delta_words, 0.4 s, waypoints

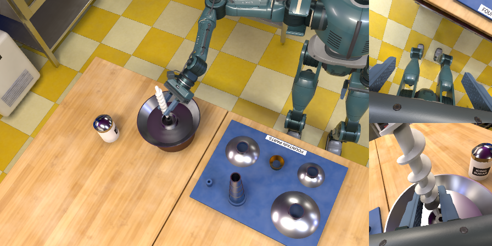R -261 1321 760, -67 47 -57, -65 0 76, 26. L 450 1292 733, 0 100 0, -95 0 30, 110. Base. Camera 1539, -12 88 46, 99 14 0

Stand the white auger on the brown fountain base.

R left 2 down 10 away 2 tipaway 0 close 3 L right 0 B500500500
